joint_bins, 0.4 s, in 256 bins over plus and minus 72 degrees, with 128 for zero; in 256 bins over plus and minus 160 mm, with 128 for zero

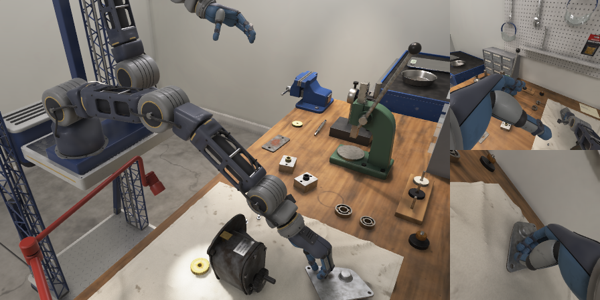R joints -5 75 -6 48 10 9 -3, 988 -93 21, 20 0 -98, 98 0 20, 4, tips 12 33 104, 17 49 105, 4 49 105, -10 50 102. L joints -4 -22 -6 129 6 9 60, 612 122 458, 62 -56 -55, -67 -74 1, 81, tips 13 10 103, 18 -89 104, 3 -89 105, -11 -90 102. Torso joints 626. Camera 1123 -674 704, -48 70 -54, 83 56 -1

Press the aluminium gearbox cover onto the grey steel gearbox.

123 120 125 143 129 128 131 29 128 125 128 128 128 128 128 128 128 128 128 128 128 128 128 128 128 128 128 255 128 128 128 128 128 128 128 128 128 128 128 128 128
